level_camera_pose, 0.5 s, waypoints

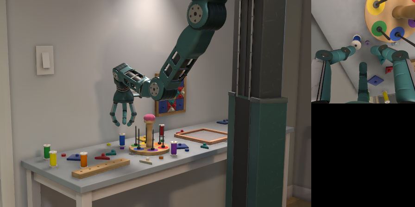R -141 364 1856, 0 100 -1, -1 -1 -100, 37, tips 0 -27 152, 23 13 152, -23 14 153. Base. Camera 481, 0 15 99, 100 -1 0
R465591714500600499499499400037t500500500i500500500m500500500 B500500500

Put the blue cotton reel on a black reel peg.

R462598719500600499497499400038i501500500m499500500
